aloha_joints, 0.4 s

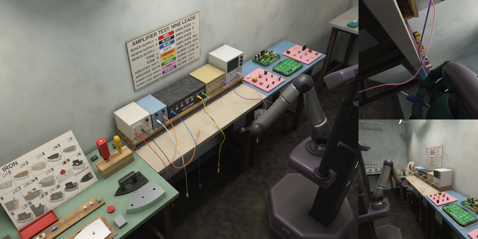R joints -28 27 19 118 -73 94 117, 417 57 768, 3 -71 -71, 71 -48 51, 0, tips 18 35 106, 19 55 108, 7 45 62, -10 43 56, -22 42 51. Torso joints 415. Base. Camera -464 1393 2113, 60 -46 -65, -65 -76 -6
[-0.483, 0.465, 0.332, 2.061, -1.271, 1.639, 2.044, 0.00, 0.018, 0.035, 0.106, 0.019, 0.055, 0.108, 0.007, 0.045, 0.062, -0.010, 0.043, 0.056, -0.022, 0.042, 0.051, 0.415, 0.000, 0.000, 0.000]

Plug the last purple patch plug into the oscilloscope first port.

[-0.362, 0.224, 0.310, 1.906, -1.100, 1.555, 1.924, 0.00, 0.019, 0.040, 0.103, 0.020, 0.049, 0.104, 0.007, 0.044, 0.063, -0.011, 0.043, 0.056, -0.021, 0.041, 0.051, 0.415, 0.000, 0.000, 0.000]
